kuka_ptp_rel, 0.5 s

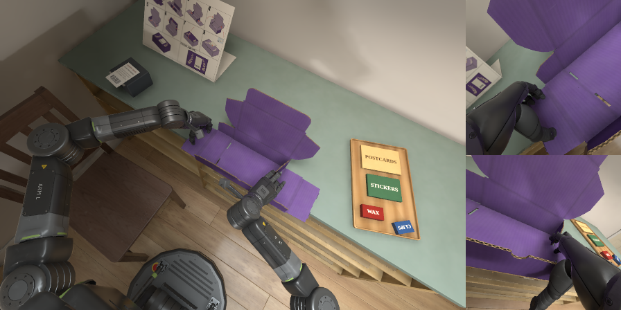R joints 75 24 -72 106 24 -94 85, 576 -57 804, 18 7 -98, 95 -26 16, 96, tips 15 -37 106, 21 129 108, 4 131 107, -13 109 121, -30 124 85. L joints 103 46 -95 85 78 -61 37, 628 239 826, -14 -5 -99, -98 11 13, 71, tips 15 -6 124, 21 -87 125, 5 -97 126, -12 -88 122, -28 -90 109. Torso joints 171. Base. Camera 319 -62 1602, 37 18 -91, 54 -84 5

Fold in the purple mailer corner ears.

R: PTP_REL {A1 0.25, A2 -0.03, A3 -0.17, A4 0.52, A5 -0.87, A6 -0.59, A7 0.18}
R: SET_ring({ring_x 0.8, ring_y -2.9, ring_z 1.2})
L: PTP_REL {A1 0.06, A2 0.18, A3 -0.03, A4 0.40, A5 -0.26, A6 0.03, A7 0.27}
L: GRIP(67.0)
L: SET_middle({middle_x -0.4, middle_y 8.6, middle_z -1.0})
